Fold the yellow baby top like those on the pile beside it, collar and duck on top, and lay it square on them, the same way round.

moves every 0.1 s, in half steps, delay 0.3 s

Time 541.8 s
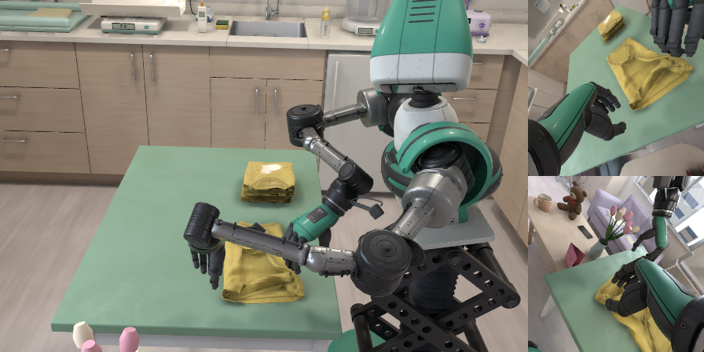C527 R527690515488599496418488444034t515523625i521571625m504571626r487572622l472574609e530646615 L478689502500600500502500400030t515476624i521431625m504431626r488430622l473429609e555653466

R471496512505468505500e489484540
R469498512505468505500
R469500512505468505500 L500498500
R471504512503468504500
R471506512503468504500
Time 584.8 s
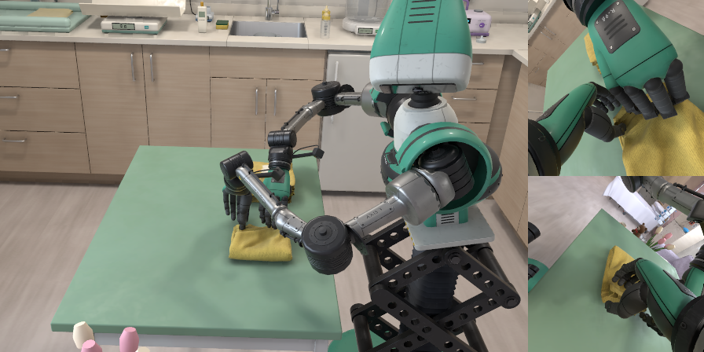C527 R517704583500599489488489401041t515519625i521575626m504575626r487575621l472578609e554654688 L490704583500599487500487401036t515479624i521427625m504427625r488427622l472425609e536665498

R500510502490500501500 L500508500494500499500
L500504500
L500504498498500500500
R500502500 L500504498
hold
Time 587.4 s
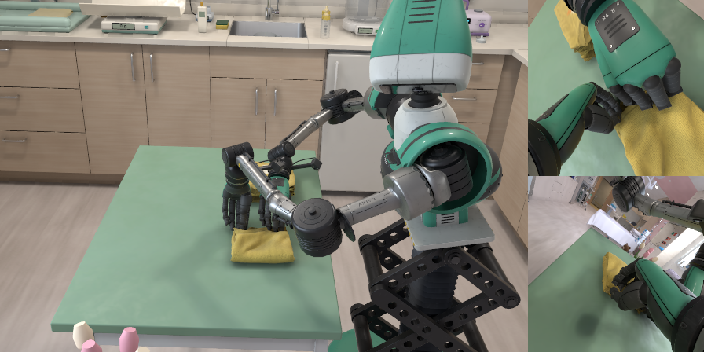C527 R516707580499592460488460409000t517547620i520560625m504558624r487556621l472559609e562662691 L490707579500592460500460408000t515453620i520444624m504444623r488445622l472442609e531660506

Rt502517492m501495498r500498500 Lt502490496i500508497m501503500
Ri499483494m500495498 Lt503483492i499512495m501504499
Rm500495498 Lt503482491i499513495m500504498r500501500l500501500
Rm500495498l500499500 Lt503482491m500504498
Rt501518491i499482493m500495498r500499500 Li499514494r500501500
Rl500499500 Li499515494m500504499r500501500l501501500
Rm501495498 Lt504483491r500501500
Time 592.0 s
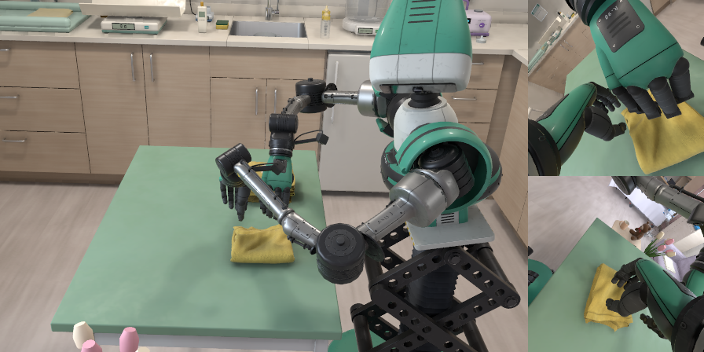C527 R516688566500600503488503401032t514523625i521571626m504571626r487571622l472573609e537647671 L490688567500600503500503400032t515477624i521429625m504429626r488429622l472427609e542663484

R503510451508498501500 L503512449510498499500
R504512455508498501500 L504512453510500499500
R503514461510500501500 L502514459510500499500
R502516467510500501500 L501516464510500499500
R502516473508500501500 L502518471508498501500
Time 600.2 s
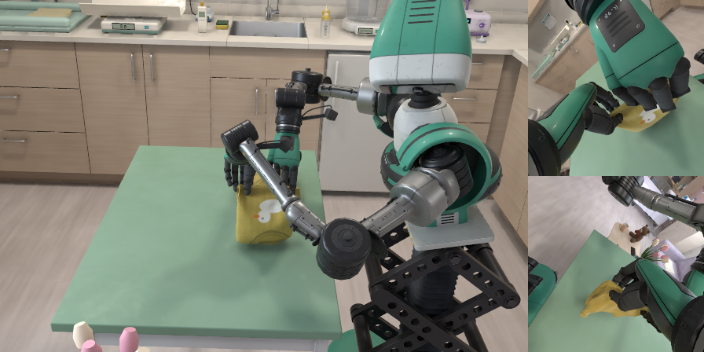C527 R520667565500600505489505401004t516541622i521561625m503559625r488555622l473556609e534638668 L493668565500600505500505400003t517458622i521440626m504441626r487447622l472445609e540655482

R503460506496500499500e503482504 L501460506496500501500
R503462504i499482493r500498499e503484504 L503462504496500501500m500510496r500501500l500501500
R502466502498500500500t503524488 L503466504
R502472502498500500500 L502472502498500500500t502476489
R502484500498500500500 L502484500t502475488m501510495
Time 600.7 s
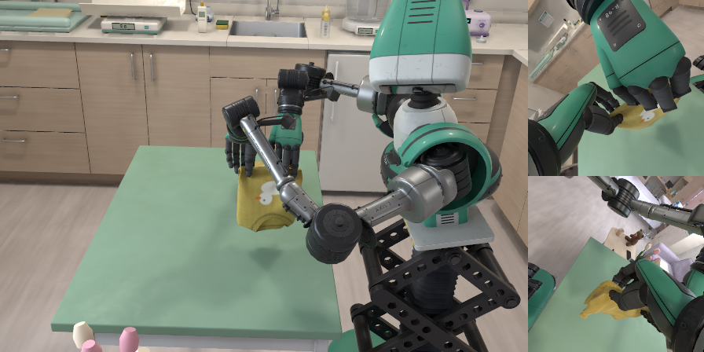C527 R521657567501600501488501401004t516542622i522561626m504559625r488555622l473556609e535633669 L494657567500600501500501400003t517459622i521440626m504441626r487447622l472446609e536650486

L500494500
Li499519492r500501500
R500500500
hold
hold
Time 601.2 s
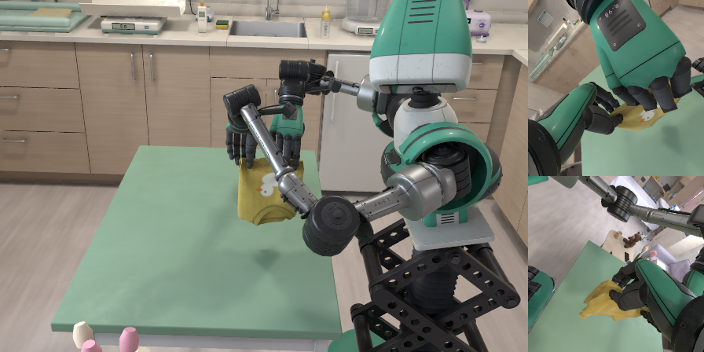C527 R521653567500600500488500401004t516542622i522561626m504559625r487555622l473556609e536632669 L494653567500600500500500400003t517458622i521440626m503441626r487448622l472446609e535648487

hold
hold
hold
hold
hold
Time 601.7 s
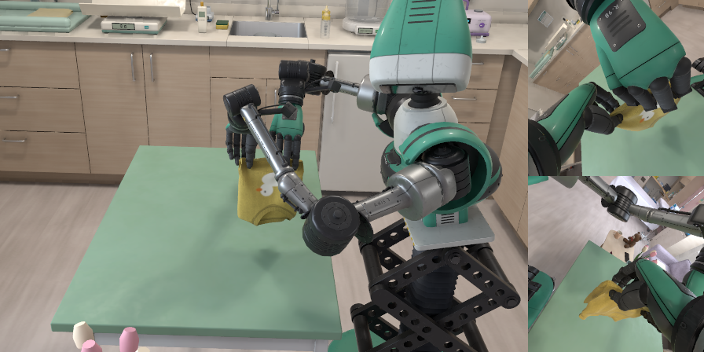C527 R521653567500600500488500401004t516542622i522561626m504559625r487555622l473556609e535632669 L494653567500600500500500400003t516459622i520440626m503442626r487448622l472446609e535648487

hold
B500498500
B500490500
B500477500
B500463500
B500453500
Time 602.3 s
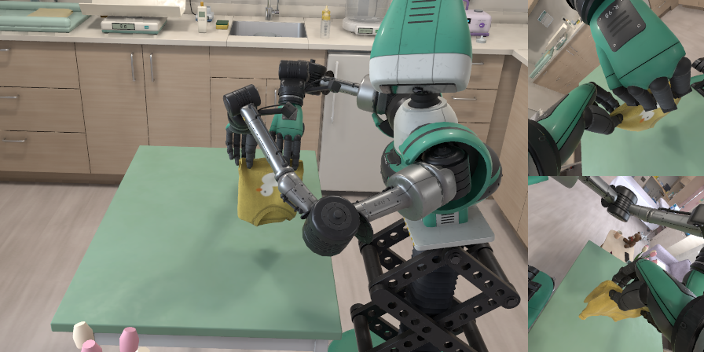C527 R521653567500600500488500401004t516542622i522561626m504559625r487555622l473556609e536632671 L494653567500600501500501400003t516459622i520440626m503442626r487448622l472446609e535648489

B500447500
B500445501
B500447501
B500452500
B500461500
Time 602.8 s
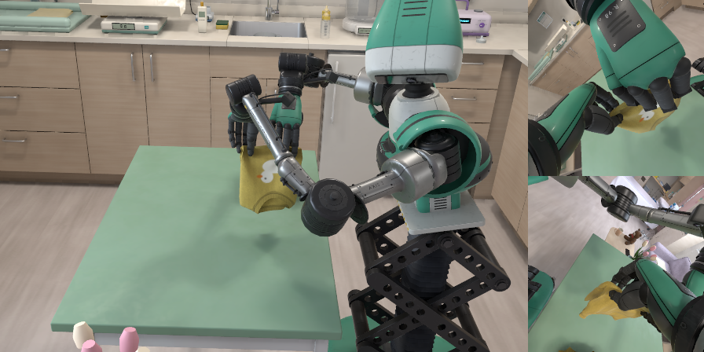C527 R521653590500600500488500401004t516542622i522561626m504559625r487555622l473556609e536632696 L494653591500600500500500400003t516459622i520440626m503442626r487448622l472446609e535648514

B500473500
B500486500
hold
hold
hold
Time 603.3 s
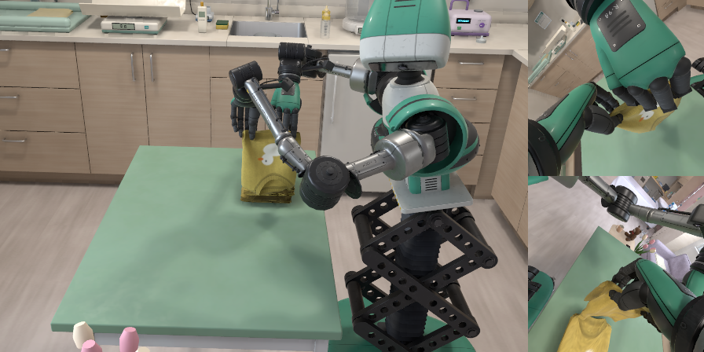C527 R522653612500600500488500401004t516542622i522561626m504559625r487555622l473556609e536632713 L495653612500600500500500400003t516459622i520440626m503442626r487448622l472446609e536648531

hold
hold
hold
hold
hold
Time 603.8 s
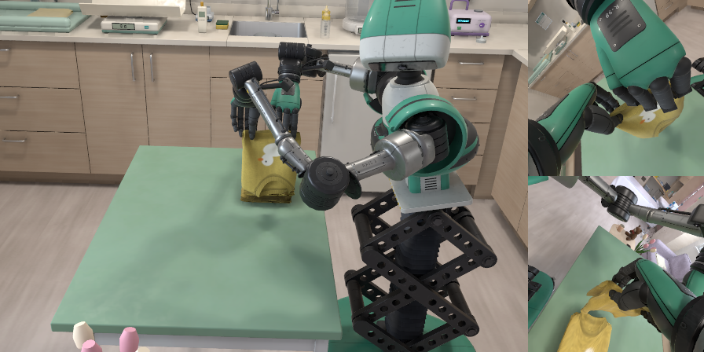C527 R522653611500600500488500401004t516542622i522561626m504559625r487555622l473556609e536632713 L495653611500600500500500400003t516459622i520440626m503442626r487448622l472446609e536648531

hold
hold
hold
hold
hold
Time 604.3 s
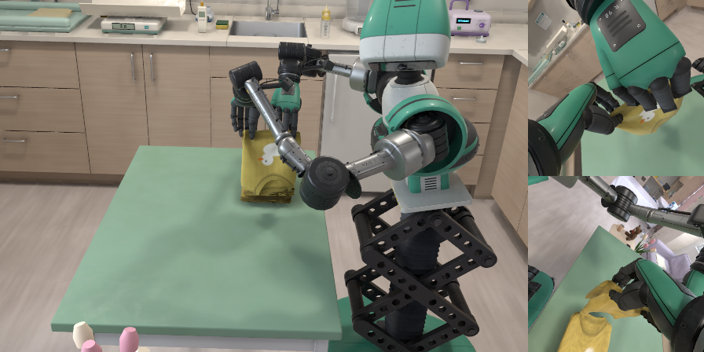C527 R522653611500600500488500401004t516542622i522561626m504559625r487555622l473556609e536632713 L495653611500600500500500400003t516459622i520440626m503442626r487448622l472446609e536648531

hold
hold
hold
hold
hold
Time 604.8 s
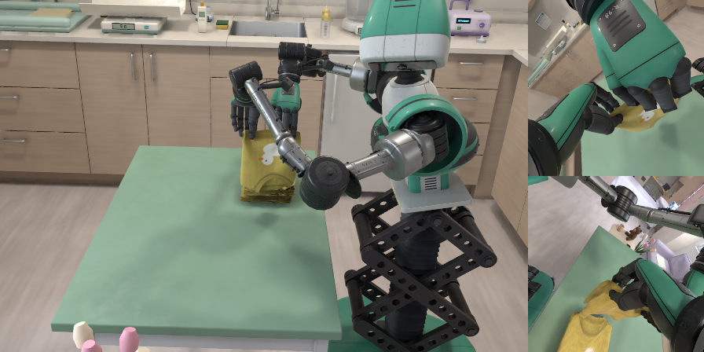C527 R522653611500600500488500401004t516542622i522561626m504559625r487555622l473556609e536632713 L495653611500600500500500400003t516459622i520440626m503442626r487448622l472446609e536648531

hold
hold
hold
hold
hold
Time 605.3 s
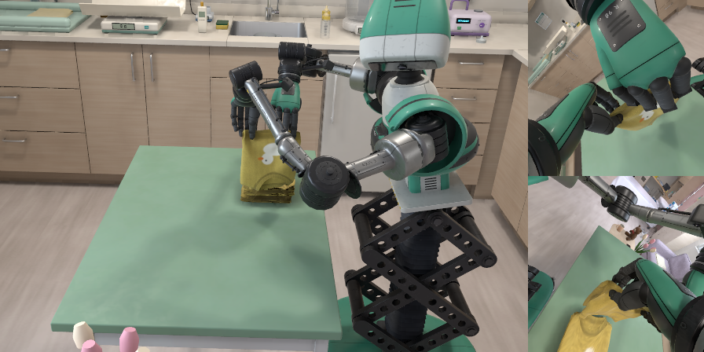C527 R522653611500600500488500401004t516542622i522561626m504559625r487555622l473556609e536632713 L495653611500600500500500400003t516459622i520440626m503442626r487448622l472446609e536648531

hold
hold
hold
hold
hold
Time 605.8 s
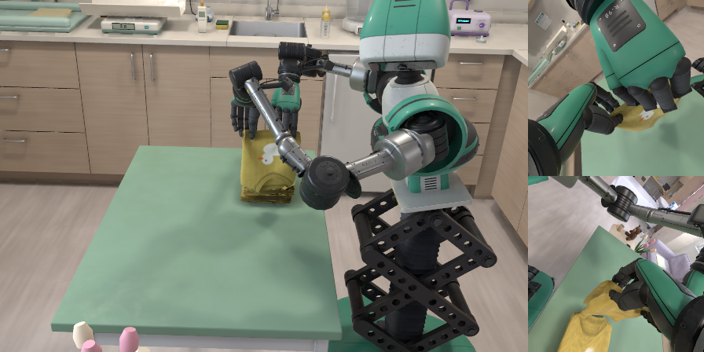C527 R522653611500600500488500401004t516542622i522561626m504559625r487555622l473556609e536632713 L495653611500600500500500400003t516459622i520440626m503442626r487448622l472446609e536648531

hold
hold
hold
hold
hold
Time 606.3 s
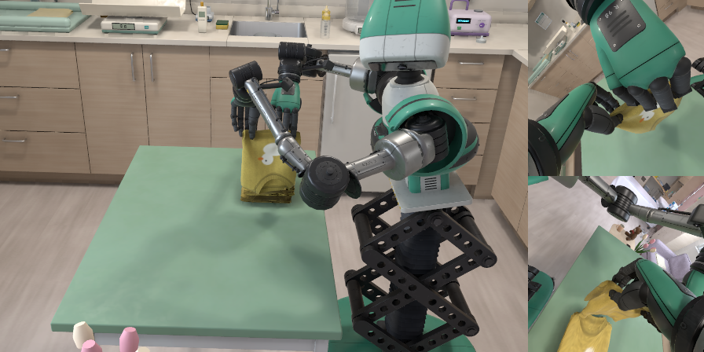C527 R522653611500600500488500401004t516542622i522561626m504559625r487555622l473556609e536632713 L495653611500600500500500400003t516459622i520440626m503442626r487448622l472446609e536648531

hold
hold
hold
hold
hold
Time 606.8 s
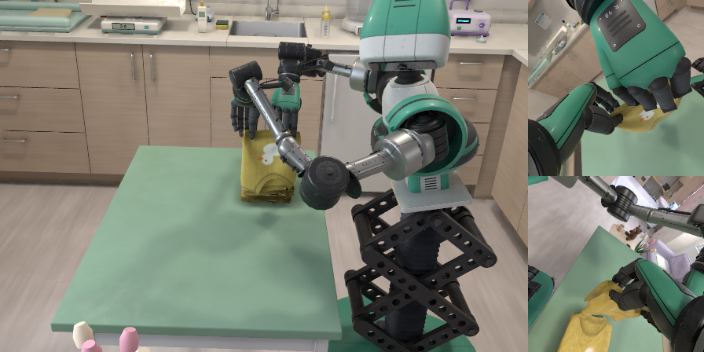C527 R522653611500600500488500401004t516542622i522561626m504559625r487555622l473556609e536632713 L495653611500600500500500400003t516459622i520440626m503442626r487448622l472446609e536648531

hold
hold
hold
hold
hold
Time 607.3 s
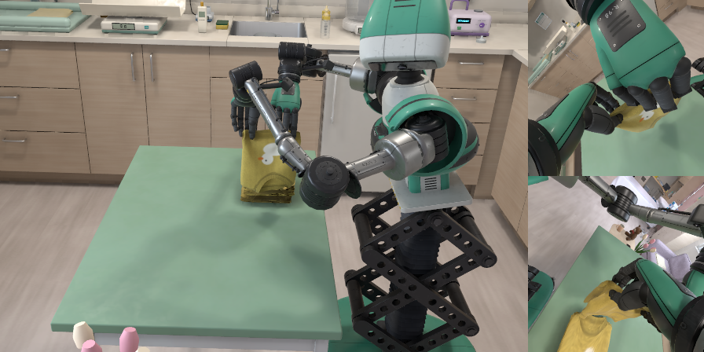C527 R522653611500600500488500401004t516542622i522561626m504559625r487555622l473556609e536632713 L495653611500600500500500400003t516459622i520440626m503442626r487448622l472446609e536648531

hold
hold
hold
hold
hold
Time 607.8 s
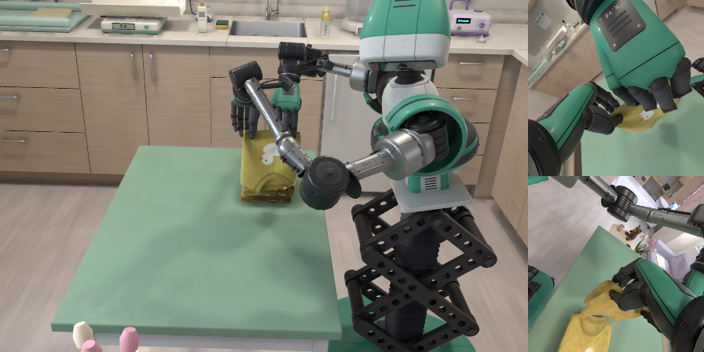C527 R522653611500600500488500401004t516542622i522561626m504559625r487555622l473556609e536632713 L495653611500600500500500400003t516459622i520440626m503442626r487448622l472446609e536648531

hold
hold
hold
hold
hold
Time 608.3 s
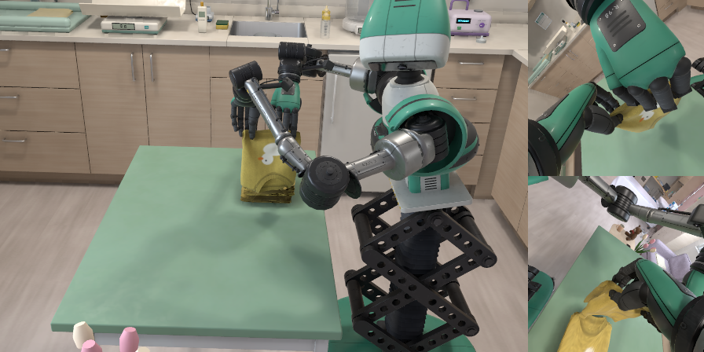C527 R522653611500600500488500401004t516542622i522561626m504559625r487555622l473556609e536632713 L495653611500600500500500400003t516459622i520440626m503442626r487448622l472446609e536648531

hold
hold
hold
hold
hold
hold
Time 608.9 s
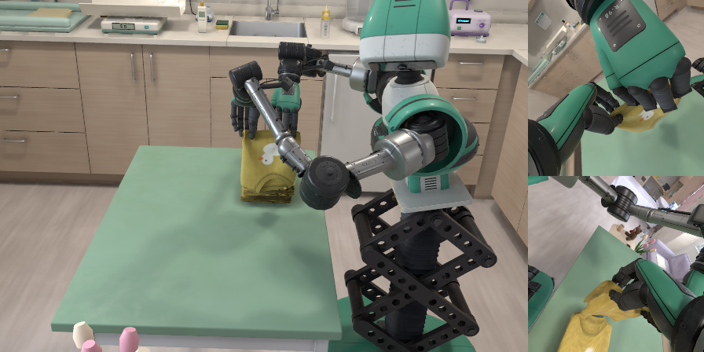C527 R522653611500600500488500401004t516542622i522561626m504559625r487555622l473556609e536632713 L495653611500600500500500400003t516459622i520440626m503442626r487448622l472446609e536648531

hold
R500504500496500501500 L500502500
R500508500492500501500 L502508500
R500512500490500499500 L502512500498500500500
R502514502488500500500 L500514500
R501516504486500500500 L500516500498500500500
R501520504484500500500 L500520500
R501522506484500500500 L500522502496500501500
R501522508486500500500 L501522506
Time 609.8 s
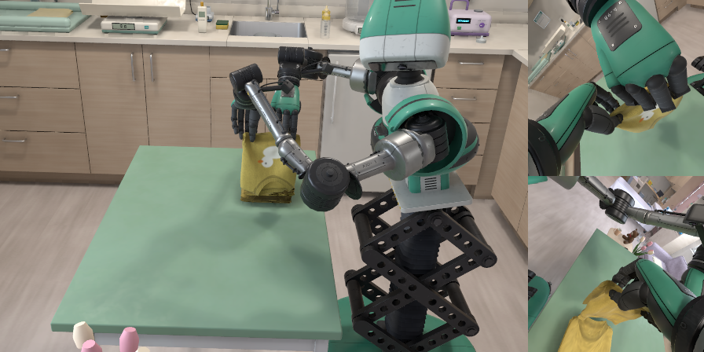C527 R522656611500600492488492401003t516542622i522561626m504560626r487555622l473556609e539637718 L495656611500600499500499400003t516459622i520440626m503442626r487448622l472446609e536649531

R499522510486500500500 L501522510494500499500
R500522514486500500500 L500520512490500499500
R500520518488502500500 L500516516490500501500
R501516520490502499500 L501514520490500501500
R501512522492500501500 L501510522490500501500i500519493
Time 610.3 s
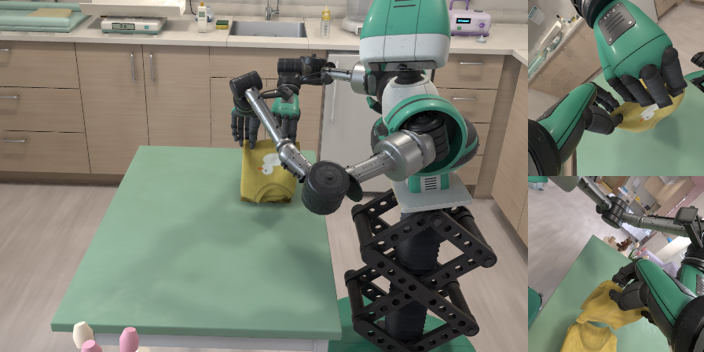C527 R522661611500598479488479403003t516542622i522561626m504560626r487555622l473556609e543643723 L495661612500600496500496400003t516459622i520440626m503442626r487448622l472446609e536650532

R501508524492498501500 L501508524490500499500
R499506524494500499500 L501504524492500499500
R499504524496500499500 L502504526492500501500
R501502524496500501500 L499502524492500501500m501511496l500501500
R501502524496500501500 L499502524492500501500
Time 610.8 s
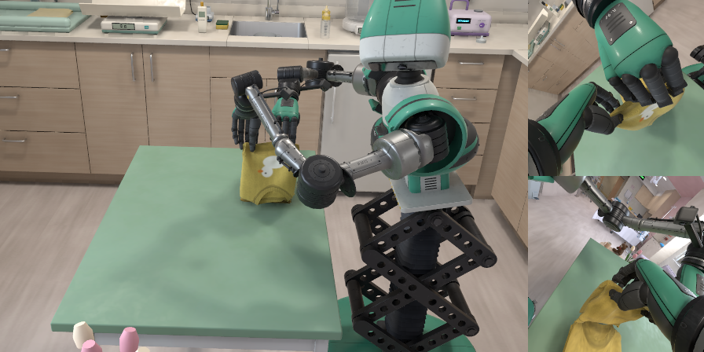C527 R522665617499595469488469406003t516542622i522561626m504560626r487555622l473556609e552649732 L495665618500599486500486401003t517459623i522441626m503442626r487448622l472446609e533649538

R501504522496500501500 L501502522492500501500
R499504520496500499500 L501504520492500501500t502474487i497519492r500501500
R500504518496500499500 L500504518494500501500
R500504516496500501500 L500502516496500499500
R500504514 L500502512496500501500m501510495
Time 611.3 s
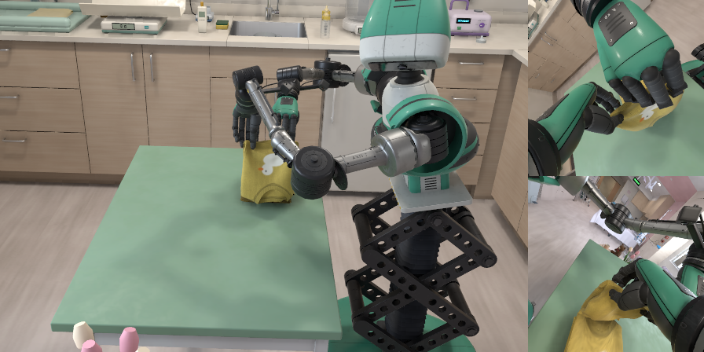C527 R522666623499594466488466407003t516542622i523562626m504560626r487555622l473556609e557649736 L495666623499598479500479402003t517459623i523441626m504442626r487448622l472447609e530647544

R501502510498500500500 L500502512496500501500
R501500506
L500500502
hold
hold
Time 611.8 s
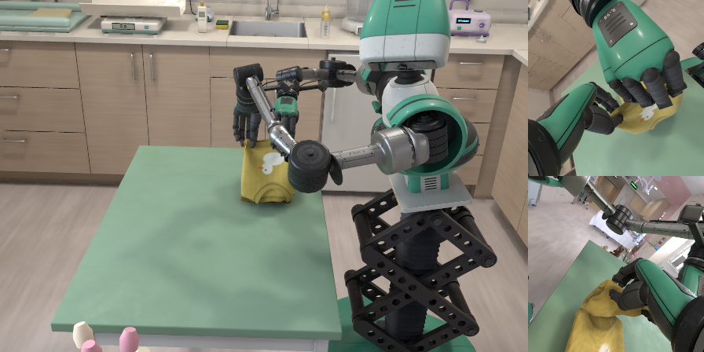C527 R522667627499593463488463408003t516542622i523562626m504560626r487555622l473556609e562650739 L495667627500597475500475403003t517459623i519441626m504443626r487449622l472447609e528646549

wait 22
R501502506498500500500 L501500506498500500500
R502502512 L500502512496500501500
R500504518498500500500 L500504518494500501500
R501506520498500500500 L501504520494500501500
R501506522496500499500 L501506522494500499500
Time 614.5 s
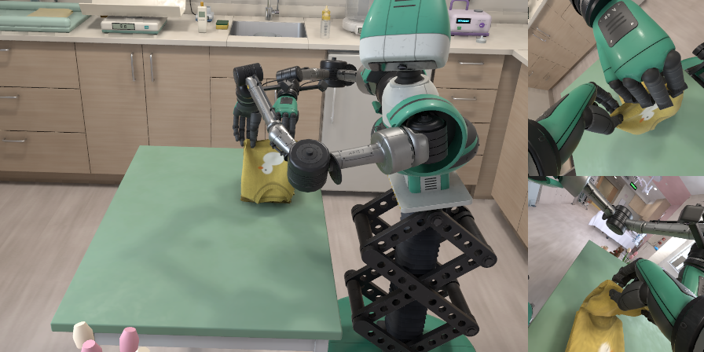C527 R522667627499593463488463408003t516542622i523562626m504560626r487555622l473556609e563650739 L495667628500597474500474403003t517459623i519441626m504443626r487449622l472447609e528646549

R499506524t502523489 L501508522494500499500
R500510526498500500500 L502510526494500501500
R500512526496500501500 L500510526494500501500
R502514526 L500512526494500501500
R502516526498500500500 L500514526494500501500
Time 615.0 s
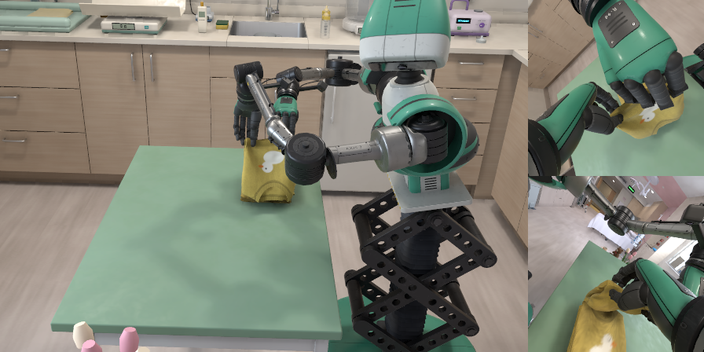C527 R522669633499592460488461409003t516542622i523562626m504560626r487555622l473556609e569649743 L495669633500595469500469405003t517459623i519441626m504443626r487449622l472447609e527644556

R500518526496500501500 L500518526494500501500e496492527
R500518526e526486513 L502520526494500501500
R499520524498500498500 L501520524494500501500
R501522522496500501500t502523489 L499520524494500501500
R501524522 L501524522494500501500
